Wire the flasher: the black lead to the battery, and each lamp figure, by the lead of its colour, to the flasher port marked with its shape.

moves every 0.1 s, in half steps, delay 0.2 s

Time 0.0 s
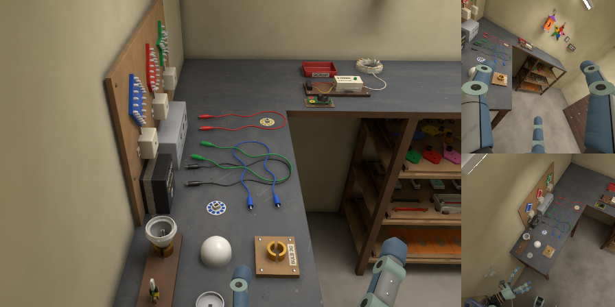C536 R525572300537517591593492464142t500418647i571541647m429541647e576515249

hold
B501499501
B503497502
B505495505
B508492507
B511489510
B514487512
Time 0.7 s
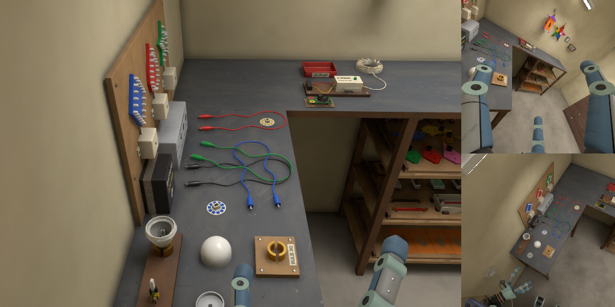C536 R526572301536517592593492465142t500418647i571541647m429541647e577515250

B516484514
B518482516
B521480519
B523477521
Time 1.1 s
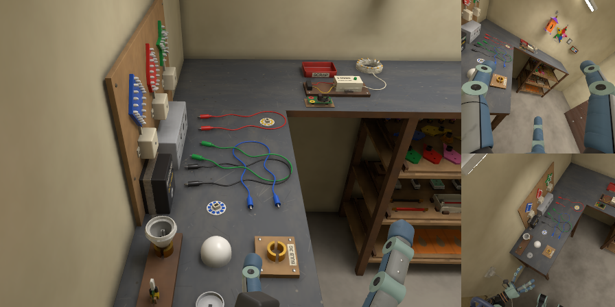C536 R529572305533517593594492468142t500418647i571541647m429541647e582515256

B525475523
B527473524
B530472526
B532470527
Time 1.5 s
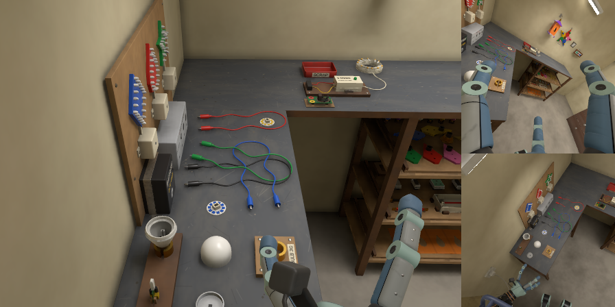C536 R534572312527517595596492474142t500418647i571541647m429541647e590515267

B533469529
B534468530
B535466532
B537465533
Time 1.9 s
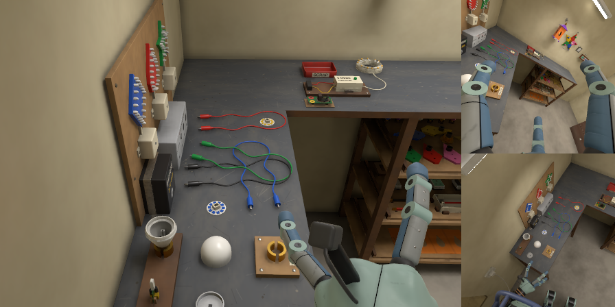C536 R540572323519517597598492482142t500418647i571541647m429541647e599515282

B538464534
B539463534
B539462534
B540462535
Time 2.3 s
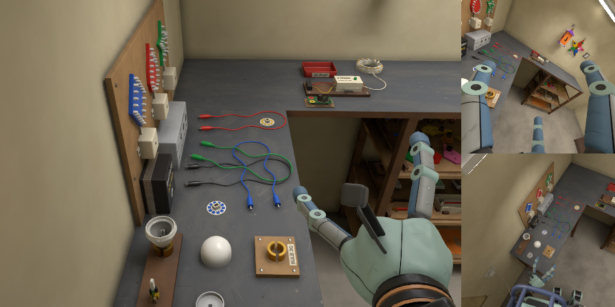C536 R545572336509517598599492492142t500418647i571541647m429541647e608515302

B541462536
B540462535
B540462535
B540462535
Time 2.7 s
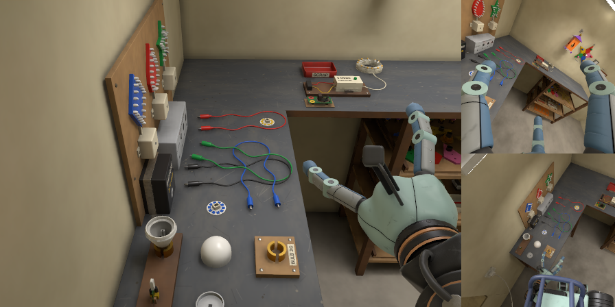C536 R550572351498517598600493503142t500418647i571541647m429541647e616515323

B540463535
B539463534
B537464533
B536466532
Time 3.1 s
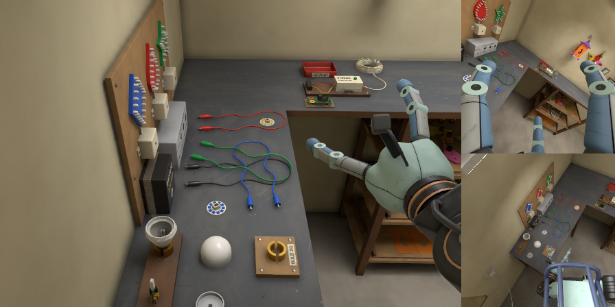C536 R553572366488517598599492514142t500418647i571541647m429541647e622515346

B535467531
B533468530
B532469528
B530471527
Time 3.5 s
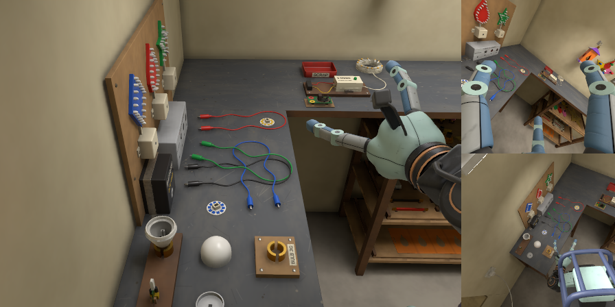C536 R555572380478517596597492523142t500418647i571541647m429541647e625515367

B528473525
B526475523
B524476521
B522478520
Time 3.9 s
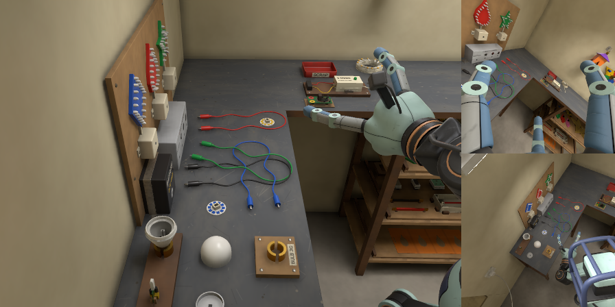C536 R555572392470517594595492531142t500418647i571541647m429541647e626515385

B520481518
B517483515
B515485513
B512488511
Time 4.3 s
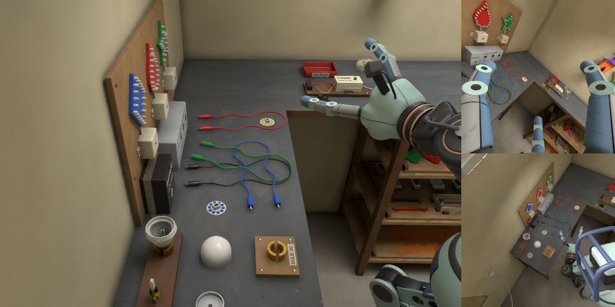C536 R554572401464517592593493537142t500418647i571541647m429541647e626515398

B510491509
B507493506
B504496504
hold
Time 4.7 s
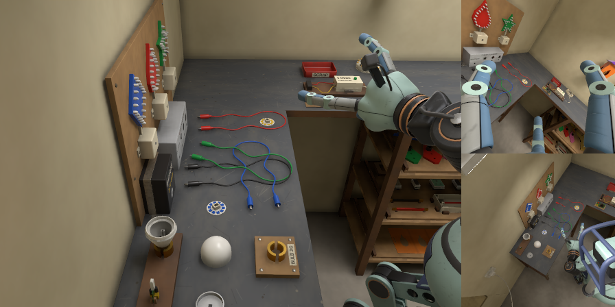C536 R553572406461517590591492541142t500418647i571541647m429541647e625515407

hold
hold
hold
hold
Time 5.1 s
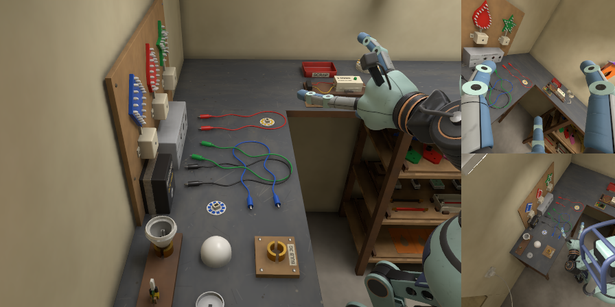C536 R553572407461517590591492541142t500418647i571541647m429541647e625515407

hold
hold
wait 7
R493502501494504505500t500512500i490494500m510494500
R487504503486508508500
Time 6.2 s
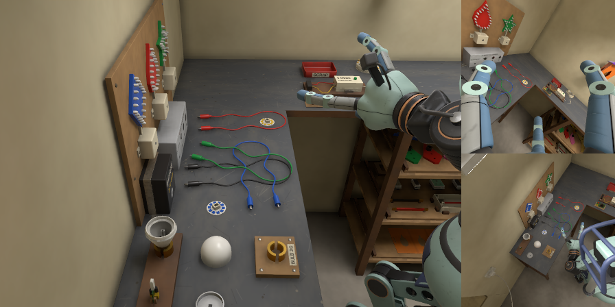C536 R553572407461517590591492541142t500418647i571541647m429541647e625515407

R481508502480512513500t500511500i491495500m509495500
R477508503475516517500t500507499i491495499m509495499
R471510505468520523500t500506500i491495500m509495500
R468512508463524530500t500505500i491495500m509495500
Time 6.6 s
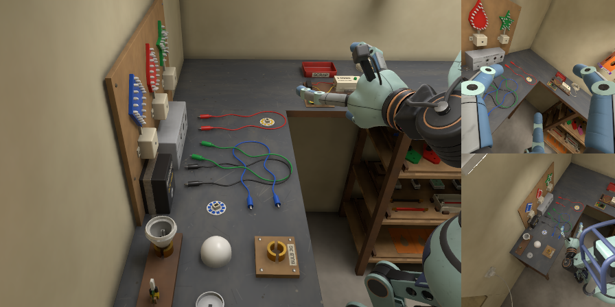C536 R550573407466525591594504535123t500431647i560535647m440535647e624515406

R467512506461528534500t500506500i490494500m510494500
R468512505459528535500t500507500i490494500m510494500
R468510505459528535500t500508500i490494500m510494500
R469510507461530534500t500508500i490494499m510494499
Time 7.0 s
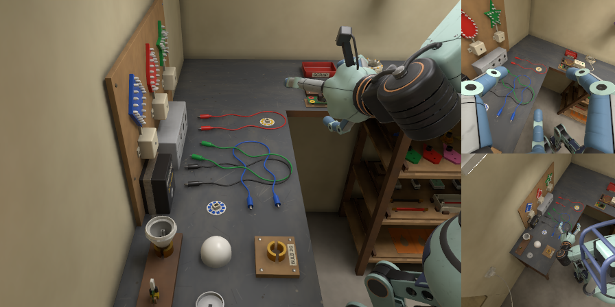C536 R543577409475544586594533510101t500438647i549528647m451528647e621516405

R471510508462532536500t500508500i490494495m510494495
R472510507463534534500t500508500i490494491m510494491
R474510506463534534500t500508500i488494487m512494487
R474510506463536534500t500511495i490494490m510494490
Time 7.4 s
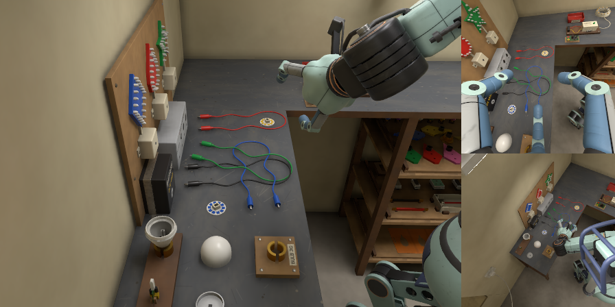C536 R537579410481562576580555475075t500448647i537521644m463521644e621516406

R474510506465536533500t500512492i490495494m510495494
R472510507465538533500t500512489i492495498m508495498
R472510507465540533500t500513490i495497500m505497500
R475510507467540532500t500510493i497498500m503498500
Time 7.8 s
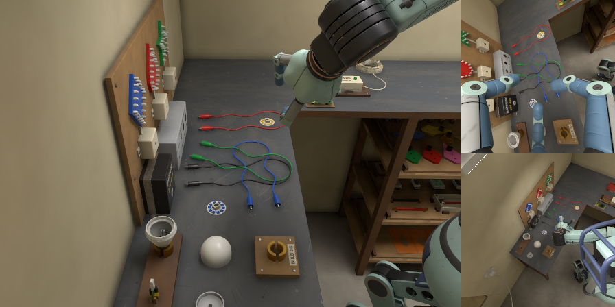C536 R531582411482577561553560440047t500461641i524514633m476514633e620516407

R475510507467542529500t500508497
R475510507467544529500t500505499
R474510506468544528500t500504500
R477512506467544526500t500499500i491495495m509495495
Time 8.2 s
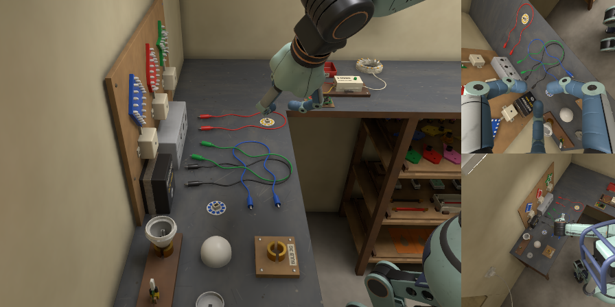C536 R525585412480587546516549414033t500473633i520512633m480512633e620516408

R477512506467544526500t500502500i499500500m501500500
R475510507469544525500
R474510506468546523500i504502502m496502502
R474512506466546522500
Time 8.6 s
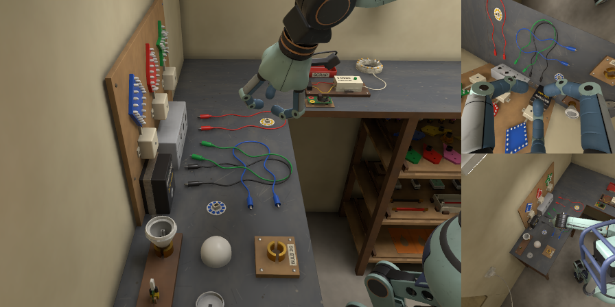C536 R519587413475592531477526406026t500475633i516510631m484510631e619516409

R477512506468546521500
R477512506467548519500
R477512506467548519500
R475512507468548518500
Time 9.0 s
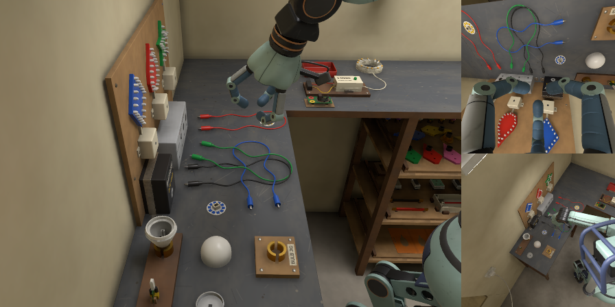C536 R513590414469593518442496418029t500477633i519511633m481511633e619517410

R475512507467548516500
R474512506466548515500
R474512506466548515500
R472512507466548515500
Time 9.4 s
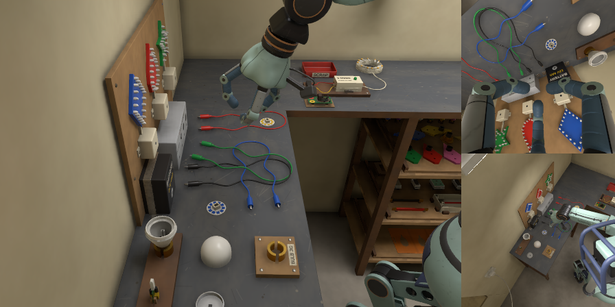C536 R507593415461592506419470450029t500477633i520511633m480511633e617517410

R472512507464548513500
R472514507464548513500
R471516505465548510500
R471514505465548510500
